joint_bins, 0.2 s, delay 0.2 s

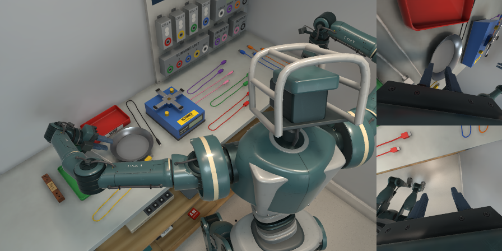R joints 123 59 -111 93 -73 97 3, 463 -343 211, 0 1 -100, 49 -87 -1, 58. L joints 91 83 -108 59 -37 90 -20, 391 525 66, 12 -71 -70, 13 -69 72, 29. Torso joints 364. Base. Camera -384 357 1003, 64 -14 -76, -23 -97 -2

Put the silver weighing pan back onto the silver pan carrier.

128 128 128 128 128 128 128 134 128 128 126 127 130 128 126 68 128 128 128 128
